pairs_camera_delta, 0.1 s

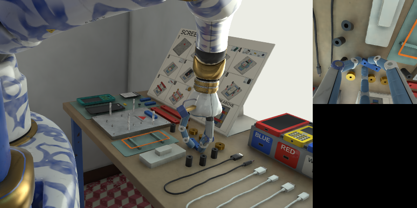R 111 105 731, -6 94 35, -31 -35 89, 18, tips 0 -17 147, 15 8 147, -15 9 147. Base. Camera 359, 6 -94 -35

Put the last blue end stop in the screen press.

position x=+0 y=+2 z=+1 rotation rx=+0.0 ry=-0.1 rz=+0.1 grip=-17 thumb thumb_x=+0 thumb_y=+4 thumb_z=+0 index index_x=-4 index_y=-2 index_z=+0 middle middle_x=+4 middle_y=-2 middle_z=+0
